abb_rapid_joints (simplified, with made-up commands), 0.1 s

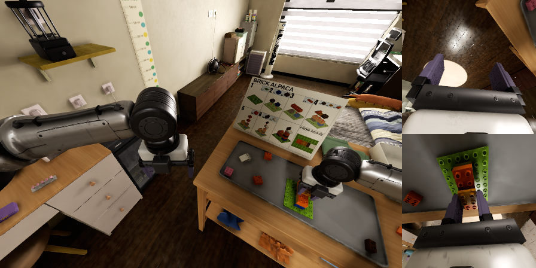R joints 108 68 -117 111 92 -78 72, 461 -382 71, 0 0 -100, -50 -87 0, 31. L joints 107 30 -86 109 108 -97 82, 442 78 252, 0 0 -100, 0 -100 0, 94. Torso joints 295. Base. Camera 242 0 570, 72 0 -69, 0 -100 0
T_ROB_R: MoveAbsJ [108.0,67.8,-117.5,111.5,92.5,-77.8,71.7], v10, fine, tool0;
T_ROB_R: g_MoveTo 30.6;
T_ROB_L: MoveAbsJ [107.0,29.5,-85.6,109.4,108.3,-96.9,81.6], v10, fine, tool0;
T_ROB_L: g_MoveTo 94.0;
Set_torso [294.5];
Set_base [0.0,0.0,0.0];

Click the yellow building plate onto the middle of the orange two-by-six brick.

T_ROB_R: MoveAbsJ [107.7,67.6,-117.5,111.5,92.3,-77.5,71.9], v20, fine, tool0;
T_ROB_R: g_MoveTo 18.3;
